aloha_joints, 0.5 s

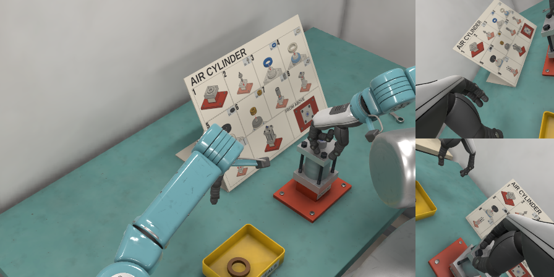R joints 145 40 -103 124 90 -65 61, 481 -82 171, 0 -1 -100, 89 46 -1, 9, tips 15 30 124, 15 64 126, 6 44 67. L joints 116 54 -72 120 80 -86 50, 526 189 172, 0 0 -100, -96 28 0, 57, tips 15 -10 124, 21 -83 126, 4 -83 125. Torso joints 149. Base. Camera -159 616 1005, 64 -40 -66, -52 -85 0
[2.030, 0.945, -1.255, 2.101, 1.388, -1.497, 0.873, 0.60, 0.015, -0.010, 0.124, 0.021, -0.083, 0.126, 0.004, -0.083, 0.125, 2.532, 0.691, -1.789, 2.163, 1.567, -1.126, 1.063, 0.09, 0.015, 0.030, 0.124, 0.015, 0.064, 0.126, 0.006, 0.044, 0.067, 0.149, 0.000, 0.000, 0.000]

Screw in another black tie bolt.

[2.029, 0.945, -1.256, 2.101, 1.387, -1.496, 0.872, 0.61, 0.015, -0.010, 0.124, 0.021, -0.083, 0.126, 0.004, -0.083, 0.125, 2.153, 0.730, -1.479, 1.832, 2.099, -1.191, -0.389, 0.09, 0.015, 0.030, 0.124, 0.015, 0.064, 0.126, 0.006, 0.043, 0.073, 0.150, 0.000, 0.000, 0.000]
